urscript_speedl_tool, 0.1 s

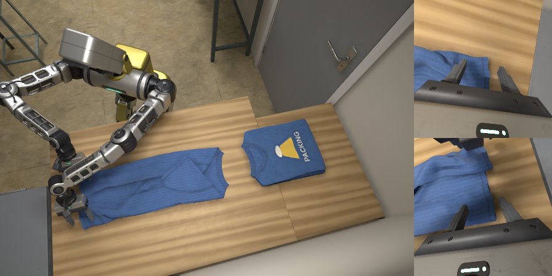R -527 1173 270, 20 77 -61, -97 5 -25, 70. L -492 1172 99, 18 83 -53, -97 5 -25, 70. Base. Camera 1223, 2 93 38, 100 -3 0

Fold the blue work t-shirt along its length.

speedl(in_tool([-0.009, 0.007, 0.012, 0.00, 0.00, 0.00]), a=5) # right
rq_move(93) # right
speedl(in_tool([-0.006, 0.000, 0.009, 0.00, 0.00, 0.00]), a=5) # left
rq_move(93) # left
set_base([0.000, 0.000, 0.00])
